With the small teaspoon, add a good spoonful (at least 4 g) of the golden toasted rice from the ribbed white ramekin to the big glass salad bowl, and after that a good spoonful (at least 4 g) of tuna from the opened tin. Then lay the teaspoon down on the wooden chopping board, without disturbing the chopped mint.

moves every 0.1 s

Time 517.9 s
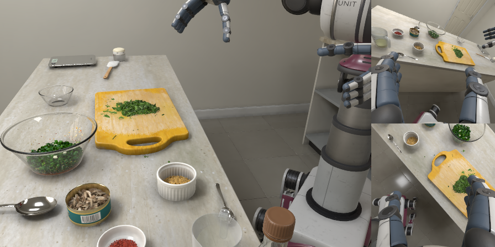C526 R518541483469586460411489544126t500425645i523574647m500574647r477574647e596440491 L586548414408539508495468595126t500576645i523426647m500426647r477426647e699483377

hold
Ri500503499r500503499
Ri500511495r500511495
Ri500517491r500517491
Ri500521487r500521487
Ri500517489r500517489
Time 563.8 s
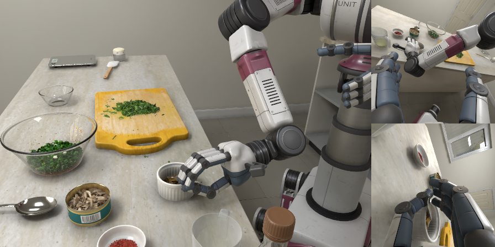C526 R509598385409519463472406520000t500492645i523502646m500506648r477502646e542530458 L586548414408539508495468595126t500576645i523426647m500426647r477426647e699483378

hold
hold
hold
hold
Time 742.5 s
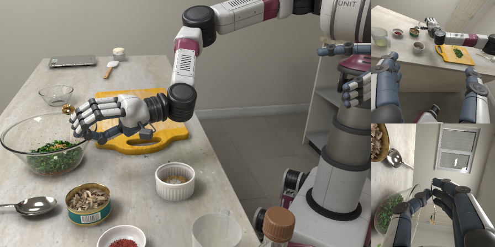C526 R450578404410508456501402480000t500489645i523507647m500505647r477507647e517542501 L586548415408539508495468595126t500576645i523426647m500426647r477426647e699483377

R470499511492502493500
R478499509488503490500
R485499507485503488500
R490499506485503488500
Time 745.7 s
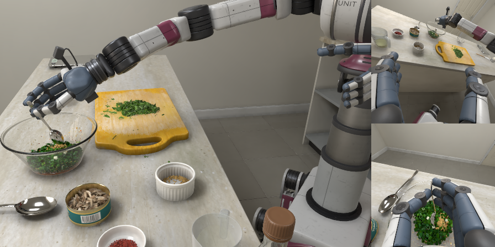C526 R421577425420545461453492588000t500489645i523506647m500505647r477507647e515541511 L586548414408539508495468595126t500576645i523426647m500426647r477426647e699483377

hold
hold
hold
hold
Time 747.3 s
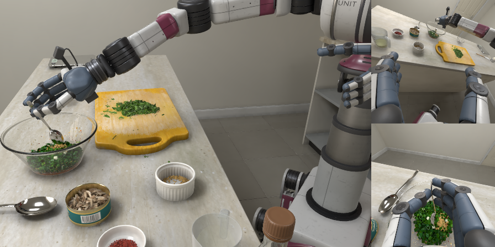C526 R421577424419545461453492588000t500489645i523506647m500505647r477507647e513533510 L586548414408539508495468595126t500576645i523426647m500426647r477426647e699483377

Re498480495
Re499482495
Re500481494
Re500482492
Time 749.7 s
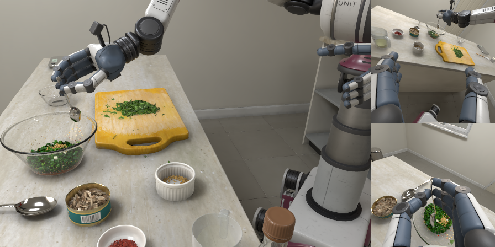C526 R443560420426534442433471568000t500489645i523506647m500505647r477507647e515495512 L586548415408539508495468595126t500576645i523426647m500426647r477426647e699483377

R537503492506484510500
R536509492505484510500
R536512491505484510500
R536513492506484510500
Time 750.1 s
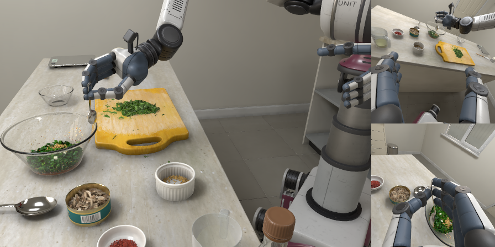C526 R458562416436529428425455548000t500489645i523506647m500505647r477507647e514497518 L586548415408539508495468595126t500576645i523426647m500426647r477426647e699483377

R536514492506484511500
R535514492505484511500
R535514492505484510500
R536514492506484510500
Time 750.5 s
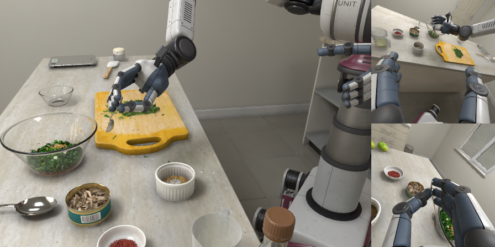C526 R474568412450526418425440527000t500489645i523506647m500505647r477507647e514500519 L586548415408539508495468595126t500576645i523426647m500426647r477426647e699483377

R536513492506484510500
R536513491506484510500
R536513491506484510500
R535512491506484510500
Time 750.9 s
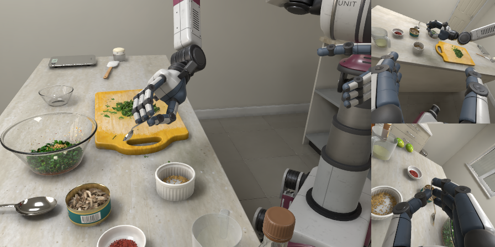C526 R490573408466528410431427504000t500489645i523506647m500505647r477507647e513501517 L586548415408539508495468595126t500576645i523426647m500426647r477426647e699483377

R535511491505484510500
R536510491505484510500
R536508491506484510500
R535507491506484511500
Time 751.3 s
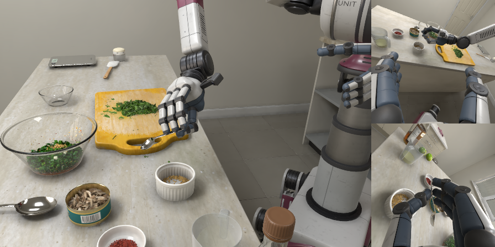C526 R503577405480530407443419486000t500489645i523506647m500505647r477507647e514501512 L586548415408539508495468595126t500576645i523426647m500426647r477426647e699483377

R536507491506484511500
R535508492506485510500
R528513493504487508500
R520519495503491505500
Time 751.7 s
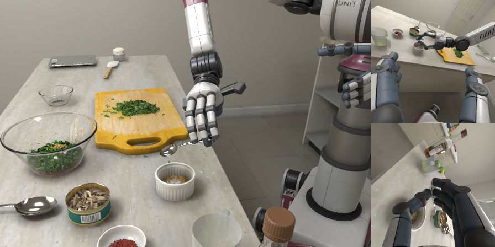C526 R520582401497537407463413467000t500489645i523506647m500505647r477507647e516499505 L586548414408539508495468595126t500576645i523426647m500426647r477426647e699483377

R510520497502495502500
R503515499
R500509500
hold
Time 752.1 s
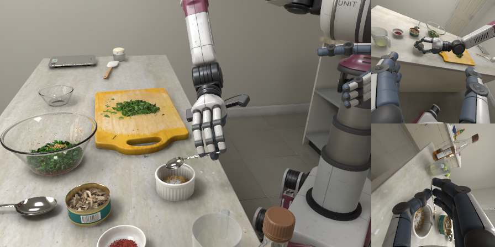C526 R522589401501538408466413464000t500489645i523506647m500505647r477507647e516503502 L586548414408539508495468595126t500576645i523426647m500426647r477426647e699483377

hold
hold
R499500502502497499500
R498501504504493497500
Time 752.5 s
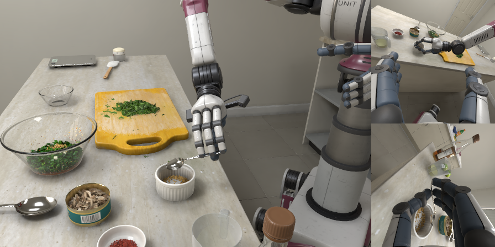C526 R522589401501539408466414463000t500489645i523506647m500505647r477507647e516503503 L586548414408539508495468595126t500576645i523426647m500426647r477426647e699483377

R496502505507489496500
R493503506509487495500e501494501
R491505507511487495500e511478477
R493505505513487494500e518474460
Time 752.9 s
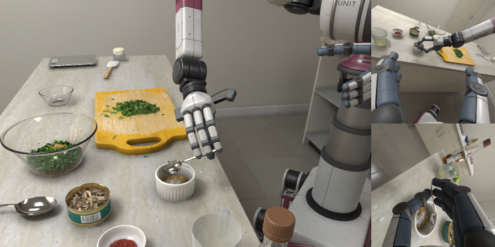C526 R520590403521549415468421447000t500489645i523506647m500505647r477507647e516500502 L586548415408539508495468595126t500576645i523426647m500426647r477426647e699483377

R493506503514489493500
R492507503515490492500
R492509505515490491500
R493510504514491492500
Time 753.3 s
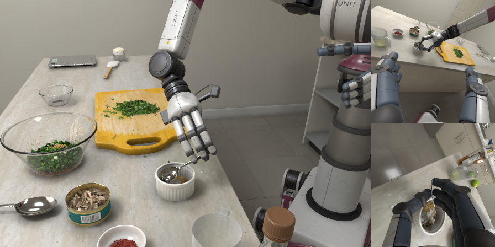C526 R517593406539561432470438427000t500489645i523506647m500505647r477507647e525495484 L586548415408539508495468595126t500576645i523426647m500426647r477426647e699483377

R495508501509495496500
R498504495504498500500
R501503483502499503500
R503504474503498506500
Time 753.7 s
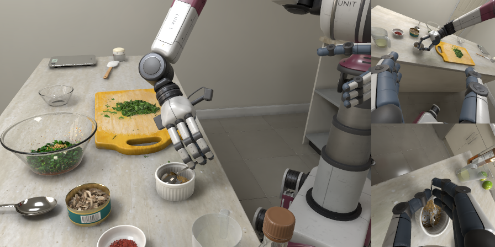C526 R516596403544567440473446420000t500489645i523506647m500505647r477507647e528499476 L586548415408539508494468595126t500576645i523426647m500426647r477426647e699483377

R503503479
R501502492500501502500
R499501501494504501500t500506497i500494497
R500502502488507501500e482500526
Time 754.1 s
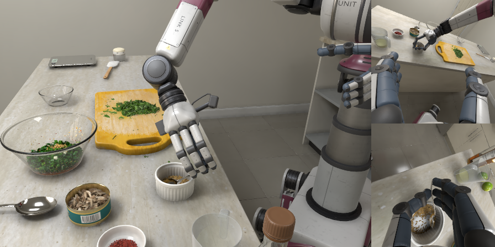C526 R517597398540568439475444421000t500489645i523507647m500505647r477506646e530500474 L586548415408539508495468595126t500576645i523426647m500426647r477426647e699483377

R502503502485509501500
R502502502484510500500
R502503502484510501500
R502503502484510502500
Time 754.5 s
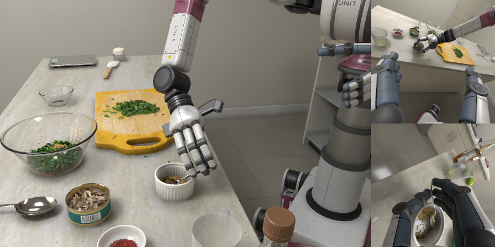C526 R517598398530553420466428440000t500489644i523506646m500505647r477506646e520504488 L586548415408539508495468595126t500576645i523426647m500426647r477426647e699483377

R503504503485509504500
R503504503485509506500e484534538 Le500501500
R504504503485508509500e489534531
R505504503486507511500e494530522
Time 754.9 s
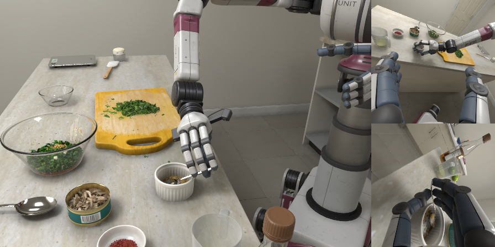C526 R518599399515536408466414462000t500489644i523506646m500505647r477507647e514517503 L586548415408539508495468595126t500576645i523426647m500426647r477426647e699484377

R505503503486506511500e497528514
R504502503485506511500e500525506
R504500503487505513500e501519501
R504495501489504515500e501512500
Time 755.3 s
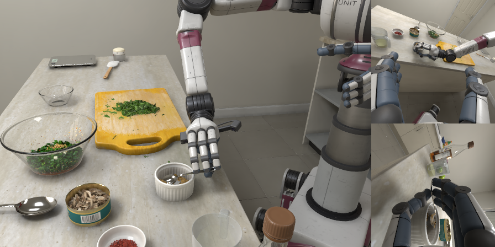C526 R520599400502518402479404482000t500489644i523506646m500505647r477507647e513527507 L586548415408539508495468595126t500576645i523426647m500426647r477426647e699483377

R505495502492503516500
R505494502494502517500
R504493503496500519500
R505493503497500519500
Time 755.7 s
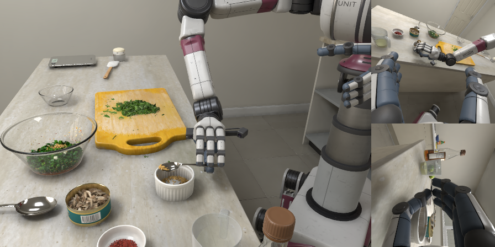C526 R521597401496509400499400491000t500489644i523506646m500505647r477507647e513529507 L586548414408539508495468595126t500576645i523426647m500426647r477426647e699483377

R503492502498500515500t500506498i500496498m500499500
R502494502499500511500
R501497501500500506500
hold
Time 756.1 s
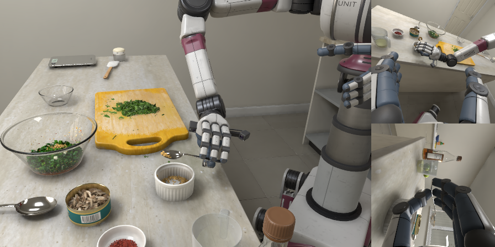C526 R523594402495506400519402493000t500489644i523506646m500506647r477507647e513528507 L586548414408539508495468595126t500576645i523426647m500426647r477426647e699484377

R500500500
hold
hold
R496494500500501501500
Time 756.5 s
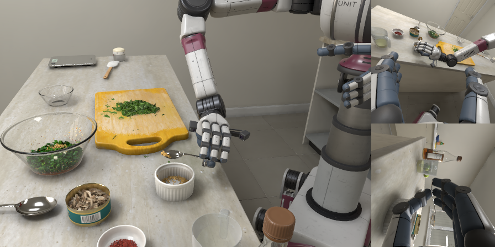C526 R523594402495506400520402493000t500489644i523506646m500506647r477507647e513528507 L586548414408539508495468595126t500576645i523426647m500426647r477426647e699484377

R491487501500503500500
R486481501500505500500
R483476501500506500500
R479475501500508500500
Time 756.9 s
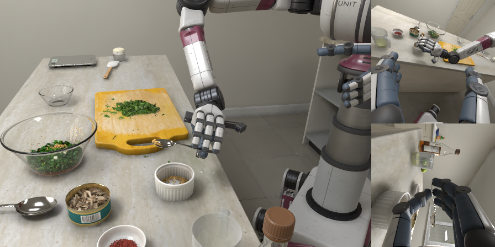C526 R517587402488506401520402492000t500489644i523506646m500506647r477507647e512523511 L586548415408539508495468595126t500576645i523426647m500426647r477426647e699484377

R476477502500510499500
R471481502500511499500
R467485502500512500500e499493509
R464491501501514500500e500497502
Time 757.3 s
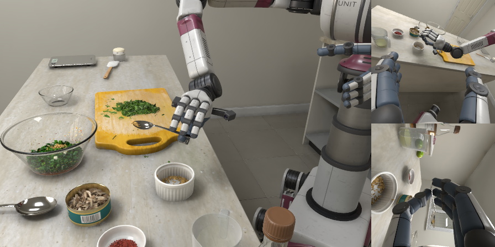C526 R505578403473506404517402489000t500489644i523506646m500506647r477507647e512519515 L586548414408539508495468595126t500576645i523426647m500426647r477426647e699484377

R462496502501515500500e500499499
R461499502500515500500
R460501502501516499500
R460499502501516499500
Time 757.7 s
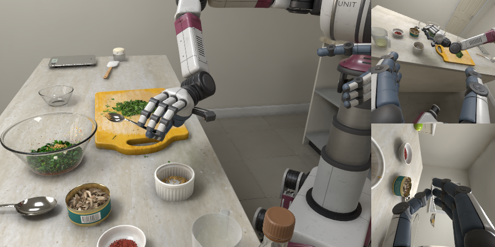C526 R488578404453508412514402484000t500489644i523506646m500506647r477507647e512519513 L586548414408539508495468595126t500576645i523426647m500426647r477426647e699484377

R461500502501516499500
R461501502500516499500
R461501501500516500500
R460500502501515500500
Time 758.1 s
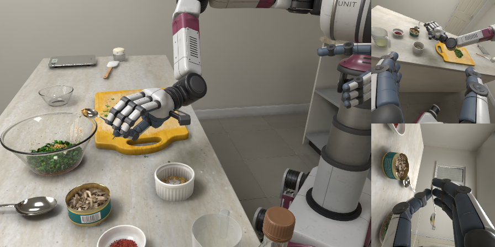C526 R470578405434508425509402481000t500489644i523506646m500506647r477507647e513519507 L586548414408539508495468595126t500576645i523426647m500426647r477426647e699484377

R460500501501515499500
R460500501501516499500e504508482
R461501501500516499500e506508481
R463501503498515497500e506507482
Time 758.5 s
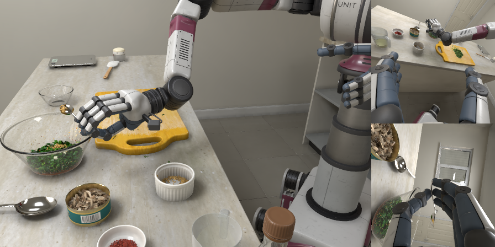C526 R453578406420510441503402479000t500489644i523506646m500506647r477507647e515521500 L586548414408539508494468595126t500576645i523426647m500426647r477426647e699484377

R467499503495513494500e505507484
R475500504492511490500i500496499m500498499e502508492
R482498504489508488500e500504499
R488499504487505487500
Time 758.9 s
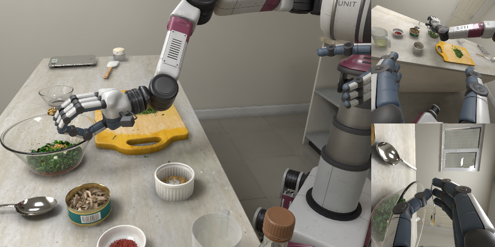C526 R442578407413514453490401488000t500489644i523507647m500506647r477507647e516524496 L586548414408539508495468595126t500576645i523426647m500426647r477426647e699484377

R491498505486504487500
R493499505486504487500
R493498504486504488500
R493498505486504488500
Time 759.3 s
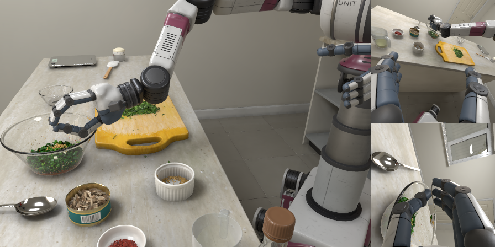C526 R438577409414522455470406512000t500489644i523507647m500506647r477507647e515524499 L586548414408539508495468595126t500576645i523426647m500426647r477426647e699484377

R493499506486504488500
R493499506486504488500
R492499507486504488500
R491499507486505488500
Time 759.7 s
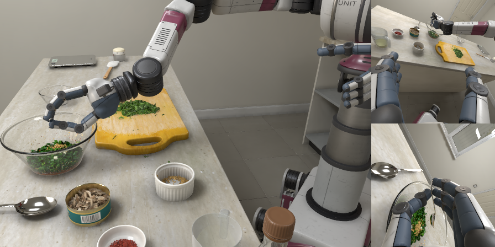C526 R435577412415527455457415530000t500489644i523507647m500506647r477507647e514524503 L586548414408539508495468595126t500576645i523426647m500426647r477426647e699484377

R491500507486505488500
R490499508486506488500
R490499509486507488500
R490499508486506488500
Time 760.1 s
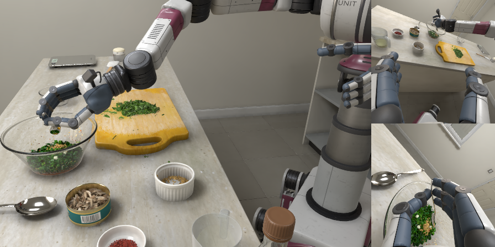C526 R431577415417534456445435553000t500489644i523507647m500506647r477507647e513524505 L586548414408539508495468595126t500576645i523426647m500426647r477426647e699484377

R490499508486506488500
R489499509486507488500
R490500509486507488500
R490500509487506489500e499505507
